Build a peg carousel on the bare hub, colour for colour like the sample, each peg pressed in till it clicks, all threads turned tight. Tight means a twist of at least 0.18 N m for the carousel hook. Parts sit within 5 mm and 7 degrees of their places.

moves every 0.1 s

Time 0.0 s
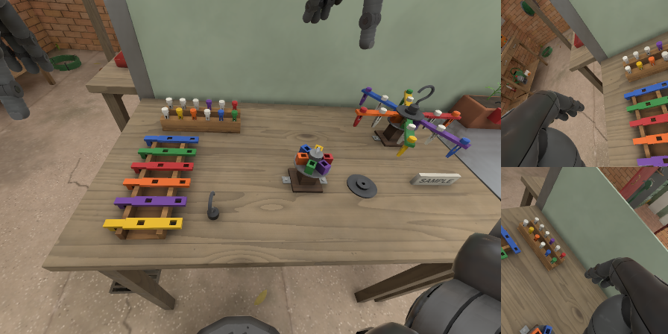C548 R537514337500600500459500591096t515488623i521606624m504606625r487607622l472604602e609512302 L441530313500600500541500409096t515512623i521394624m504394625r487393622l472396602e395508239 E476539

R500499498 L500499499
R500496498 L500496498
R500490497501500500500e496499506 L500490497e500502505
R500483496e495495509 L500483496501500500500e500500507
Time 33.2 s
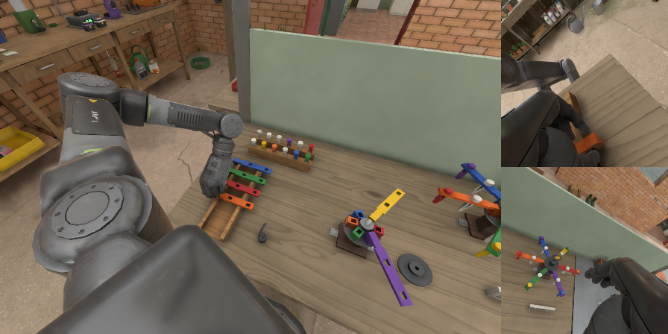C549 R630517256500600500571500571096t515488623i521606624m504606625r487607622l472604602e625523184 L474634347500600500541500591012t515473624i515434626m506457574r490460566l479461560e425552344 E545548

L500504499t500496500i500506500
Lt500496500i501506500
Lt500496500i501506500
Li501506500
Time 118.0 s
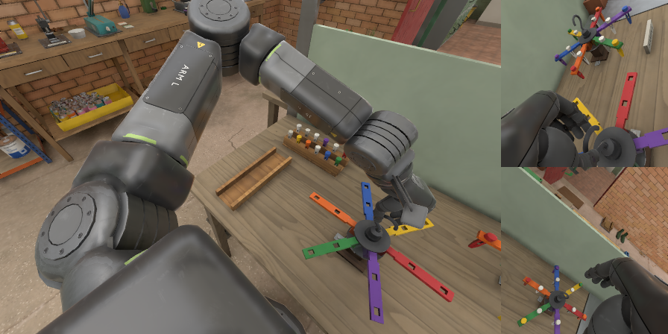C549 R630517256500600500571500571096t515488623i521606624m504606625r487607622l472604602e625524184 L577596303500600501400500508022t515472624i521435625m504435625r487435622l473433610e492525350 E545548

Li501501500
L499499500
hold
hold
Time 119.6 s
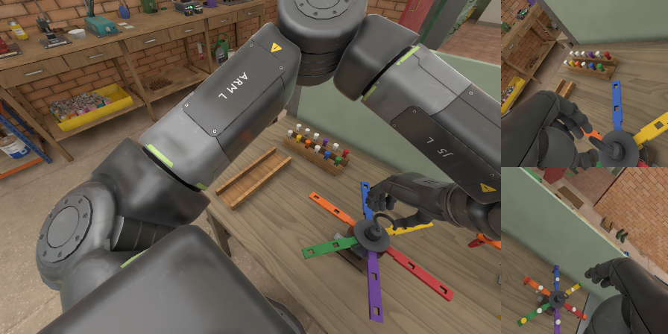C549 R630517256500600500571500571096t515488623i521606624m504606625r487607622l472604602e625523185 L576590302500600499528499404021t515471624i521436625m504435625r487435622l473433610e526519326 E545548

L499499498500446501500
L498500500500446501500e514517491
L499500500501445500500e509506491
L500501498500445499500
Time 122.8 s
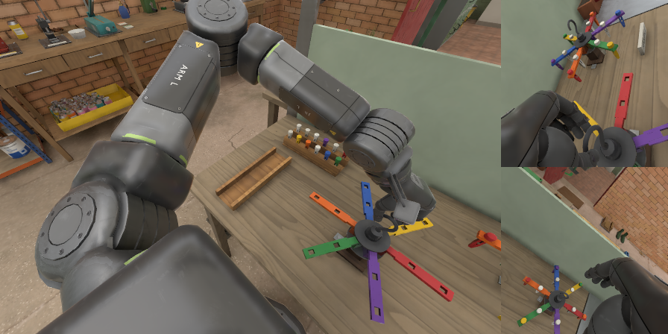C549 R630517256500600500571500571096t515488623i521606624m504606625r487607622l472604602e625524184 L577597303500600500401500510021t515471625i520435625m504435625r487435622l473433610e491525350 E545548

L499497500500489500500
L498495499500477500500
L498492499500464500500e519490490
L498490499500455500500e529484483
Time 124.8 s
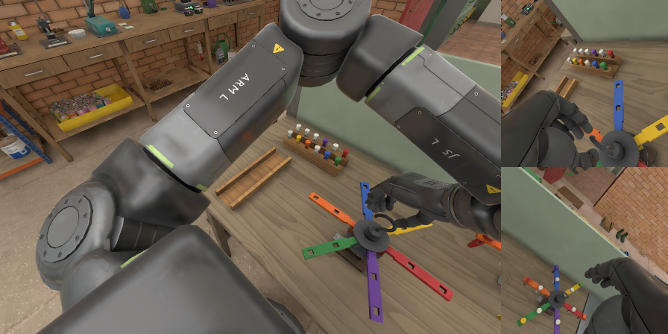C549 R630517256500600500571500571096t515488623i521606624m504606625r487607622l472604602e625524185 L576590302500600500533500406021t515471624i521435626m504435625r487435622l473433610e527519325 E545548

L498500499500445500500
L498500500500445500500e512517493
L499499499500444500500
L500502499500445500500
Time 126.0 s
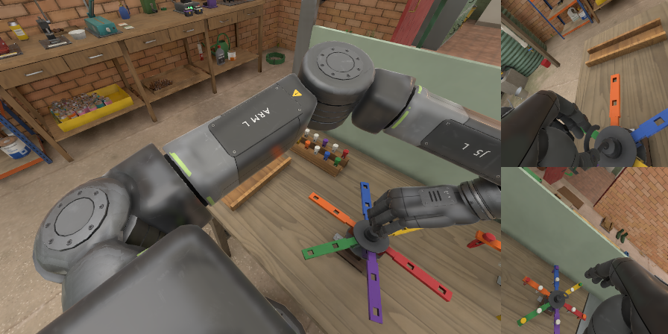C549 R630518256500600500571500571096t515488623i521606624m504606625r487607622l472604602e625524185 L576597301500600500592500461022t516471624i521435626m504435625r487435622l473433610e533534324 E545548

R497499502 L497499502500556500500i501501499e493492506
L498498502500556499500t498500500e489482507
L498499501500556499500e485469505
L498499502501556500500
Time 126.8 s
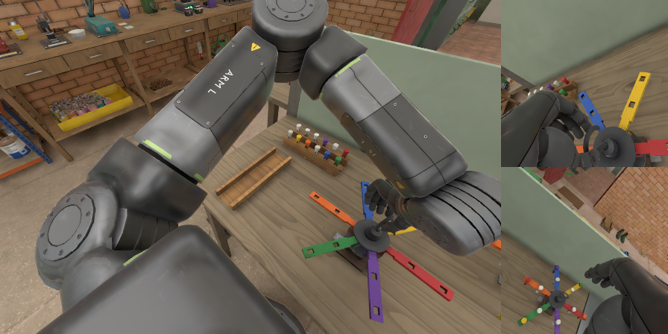C549 R630517256500600500571500571096t515488623i521606624m504606625r487607622l472604602e625523185 L576597302500600500452500412022t515472625i521435625m504435625r487435622l473433610e515521337 E545548

L500499501500556500500t499498499
L500499501500555500500
L500499501500553500500
L501499500499545499500
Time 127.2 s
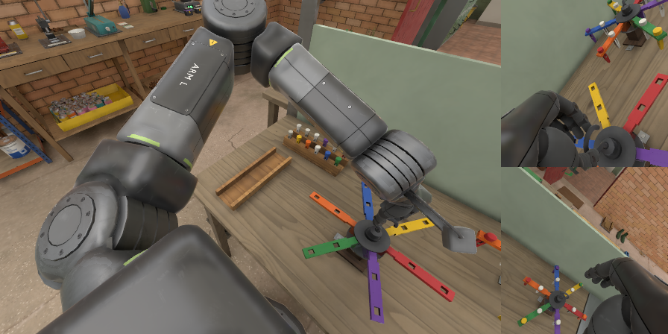C549 R630517256500600500571500571096t515488623i521606624m504606625r487607622l472604602e625524184 L576597303499600501403499476021t515471624i521435625m504435625r487435622l473433610e497524348 E545548

L501498500499536499500t498499500
L501498501499521499500
L500498500500508499500
L499499500500501500500
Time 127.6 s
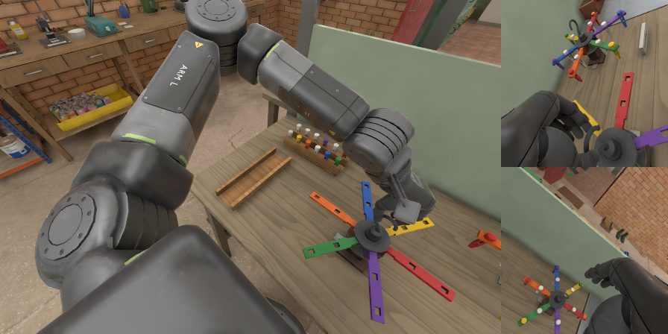C549 R630517256500600500571500571096t515488623i521606624m504606625r487607622l472604602e625524184 L577596303501600500401501510022t515472625i521435625m504435625r487435622l473433610e491526350 E545548

Li499501500
Lt499497499
L499499500500499500500
L498497500500488500500i500501500
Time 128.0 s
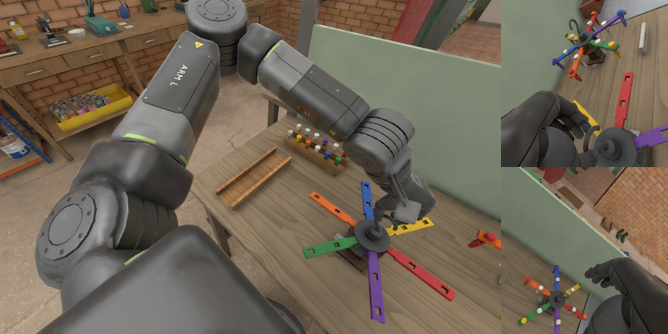C549 R630517256500600500571500571096t515488623i521606624m504606625r487607622l472604602e625524184 L577596303500600500400500509021t515471624i520435625m504435625r487435622l473433610e491525350 E545548

L498494499500475500500e511492494
L498491499500462500500i501500500e521487488
L498490498500452500500t500500501e532483481
L498489499500446500500t501501501
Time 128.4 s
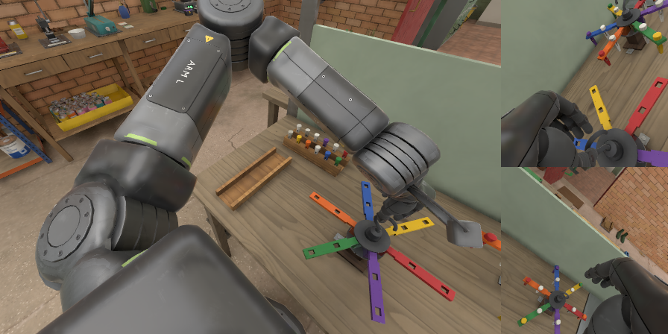C549 R630517256500600500571500571096t515488623i521606624m504606625r487607622l472604602e625524184 L577594303500600499409500458019t514470624i521436625m504435625r487435622l473433610e500521346 E545548

L497489499500444501500
L498491499501443501500t501501500
L498494499501443501500
L498497498500443500500e537501469
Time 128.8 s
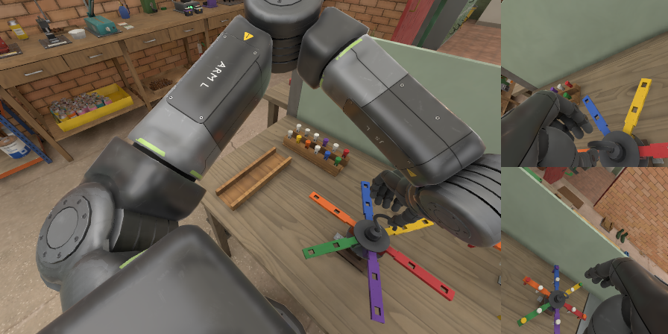C549 R630517256500600500571500571096t515488623i521606624m504606625r487607622l472604602e625524185 L576590302500600500471500404021t515471625i521436625m504435625r487435622l473433610e517517333 E545548

L498499498500444501500e532502470
L499499498500444501500e528514478
L500499498500444500500e524532490
L499500499500444500500
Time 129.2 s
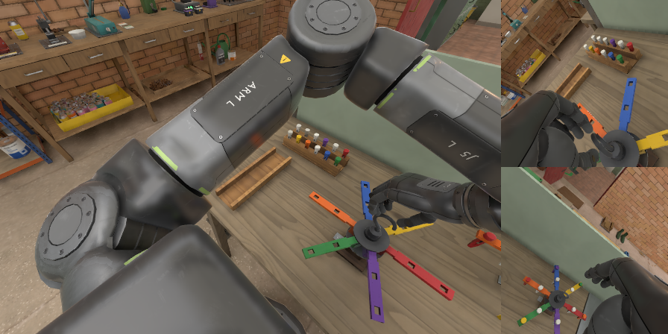C549 R630517256500600500571500571096t515488623i521606624m504606625r487607622l472604602e625524185 L576590302500600500552500415021t515471624i521436625m504435625r487435622l473433610e529524325 E545548

L498500500500444501500e511512491
L499501499500444500500
L500501498501445499500
L500504499500445500500e498523511
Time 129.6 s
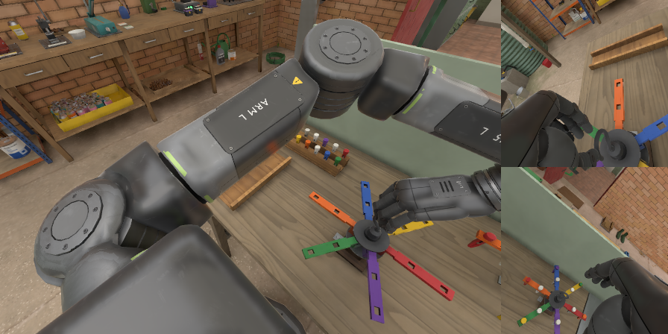C549 R629517256500600500571500571096t515488623i521606624m504606625r487607622l472604602e625523185 L576591301500600500598500481021t515471624i521436625m504435625r487435622l473433610e532530323 E545548

L500507501500447500500e492521516
L499512502500473500500e496516510
L498514501500508500500e504516499
L497510498500535499500e507505492
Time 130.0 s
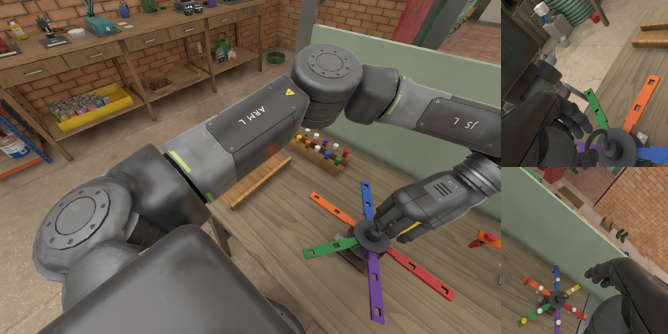C549 R629517256500600500571500571096t515488623i521606624m504606625r487607622l472604602e625523184 L577595301500600500598501519021t515471624i521436625m504435625r487435622l473433610e532538326 E545548

L497504498500550499500e507491489
L497499500500556500500e503483491
L496498501500557500500
L496499502501556500500e493492506
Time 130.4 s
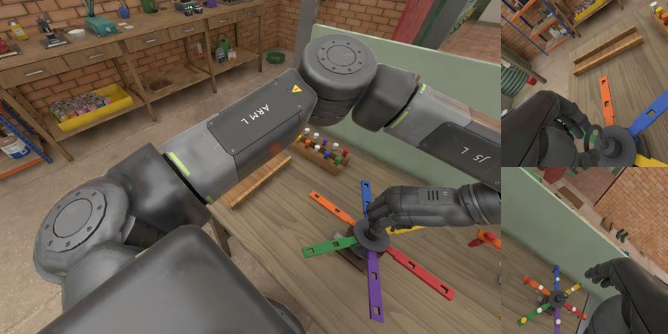C549 R629517256500600500571500571096t515488623i521606624m504606625r487607622l472604602e624523185 L576596301500600500583500444022t516471625i521435626m504435625r487435622l473433610e532532324 E545548

L498498502501556500500e490487508
L498499501500556500500t498499500e485470506
L498499502500556500500e480468509
L498499502500555500500
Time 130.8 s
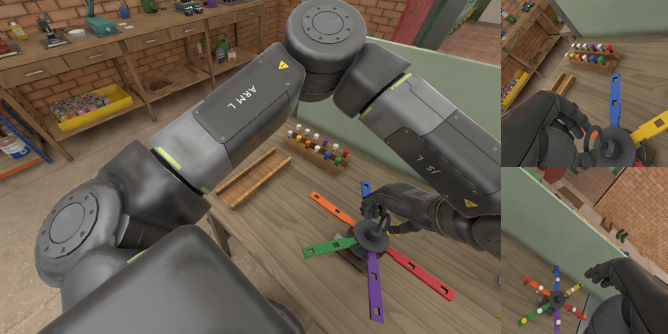C549 R629517256500600500571500571096t515488623i521606624m504606625r487607622l472604602e625524185 L576597302500600500514500401022t516472625i521435626m504435625r487435622l473433610e526524328 E545548

L499499502500556500500t498499499e469494527
L499499502500556500500
L500499502500555500500
L500498502500549500500
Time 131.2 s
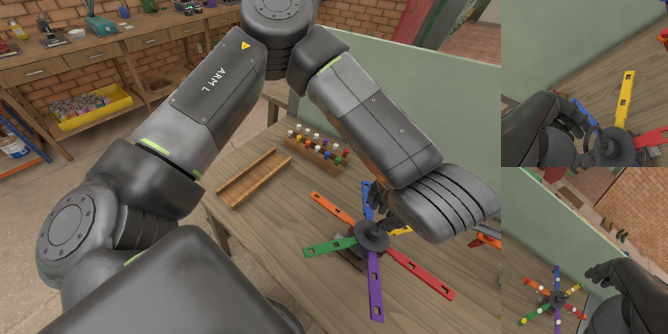C549 R630517256500600500571500571096t515488623i521606624m504606625r487607622l472604602e625524185 L576597302500600500436500423022t515472624i521435626m504435625r487435622l473433610e511522340 E545548

L499498501500538500500i500501499
L499498500500522499500
L500499500500508499500t498498500
hold
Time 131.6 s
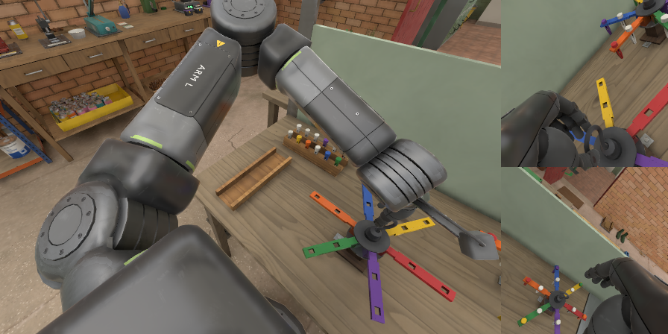C549 R630517256500600500571500571096t515488623i521606624m504606625r487607622l472604602e625524184 L576597303500600500412500452023t516472624i521435625m504435625r487435622l473433610e502523345 E545548

L499498500t498497500
L499498500500500500500
L499499501500506500500
L499499501500514500500t497497499i500502500
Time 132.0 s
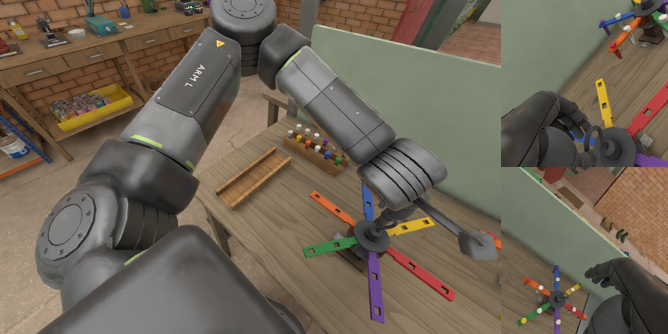C549 R630517256500600500571500571096t515488623i521606624m504606625r487607622l472604602e625524185 L576597303500600501411500455022t516472625i521435625m504435625r487435622l473433610e501524346 E545548

L499499501500518500500
L499499500500518499500
L499499500499512499500
Lt497496499
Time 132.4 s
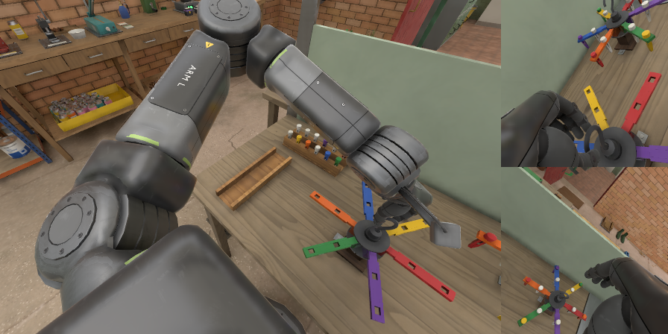C549 R630517256500600500571500571096t515488623i521606624m504606625r487607622l472604602e625524184 L577597303500600500403500477023t516472625i520434625m504435625r487435622l473433610e496525349 E545548

L499499500500501500500
Li501503500
L499498500500501500500t496496499
L499499500500508500500
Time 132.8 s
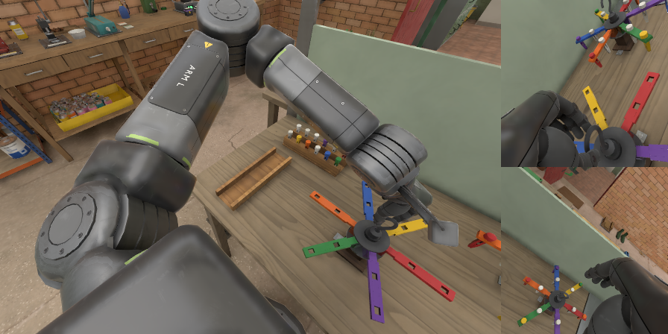C549 R630517256500600500571500571096t515488623i521606624m504606625r487607622l472604602e625524184 L576597303500600500403500477022t516472625i521434626m504435625r487435622l473433610e496525349 E545548

L500499500500516500500t496495498
L499499501500513500500
Li501504499
hold
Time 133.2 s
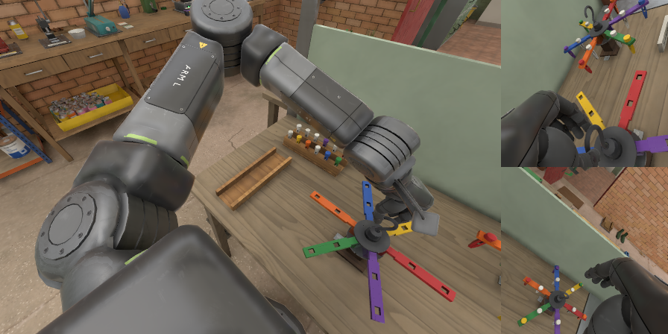C549 R630517256500600500571500571096t515488623i521606624m504606625r487607622l472604602e625524184 L577597303500600500400500493023t516472624i521434626m504435625r487435622l473433610e494525350 E545548

Lt494495499
Lt494494499
L499498499500495500500
L499498499500487500500i500504498
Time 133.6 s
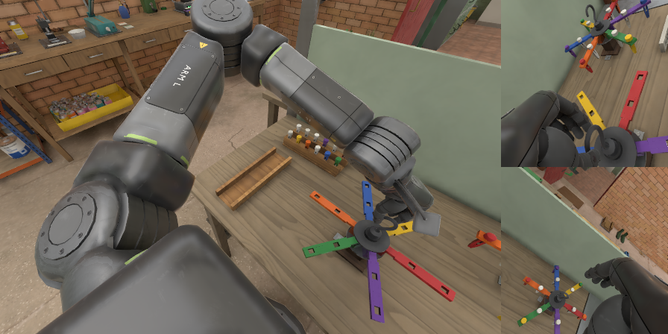C549 R630517256500600500571500571096t515488623i521606624m504606625r487607622l472604602e625524184 L577597303500600500401500489022t516472625i521435626m504435625r487435622l473433610e494525349 E545548

L499498500500478500500t494494498e515496493
L499498500500470500500
L499496500500466499500
L499494500500465499500t499496499e528490482
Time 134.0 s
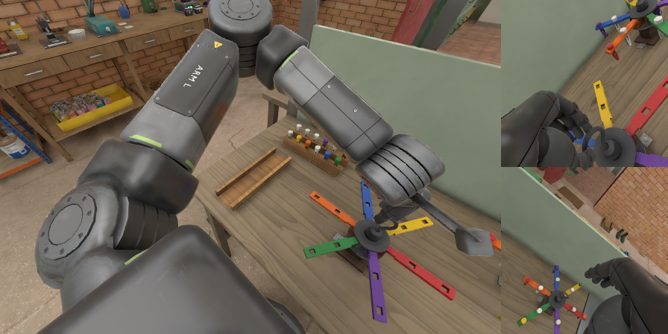C549 R630517256500600500571500571096t515488623i521606624m504606625r487607622l472604602e625524184 L577596303500600500413500450017t510468623i521438624m504435625r487435622l473433610e502524346 E545548

L499487500500465500500t501498499i500501500
L499481500500466501500t502500500i500498501
L498479500500476500500t503502501i500497501
L498481500500487500500t503504501
